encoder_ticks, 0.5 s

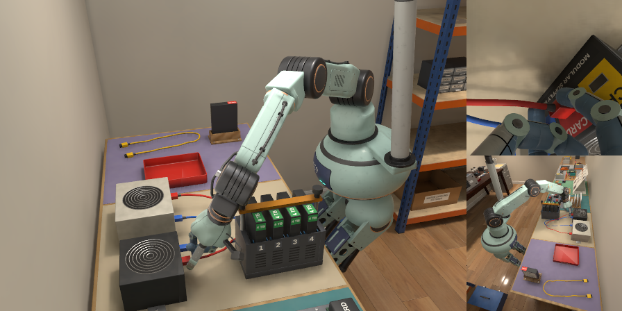R joints -44 56 56 -35 57 61, 545 422 56, 37 -18 -91, 93 5 37, 25, tips 0 28 103, 17 13 150, -11 -3 147. Torso joints 239. Base. Camera 601 1166 757, -17 -85 -49, -98 21 -2
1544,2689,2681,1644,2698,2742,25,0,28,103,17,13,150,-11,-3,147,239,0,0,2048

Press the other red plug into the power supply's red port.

1543,2687,2684,1644,2700,2745,9,0,28,103,-1,-2,144,-5,4,145,239,0,0,2048
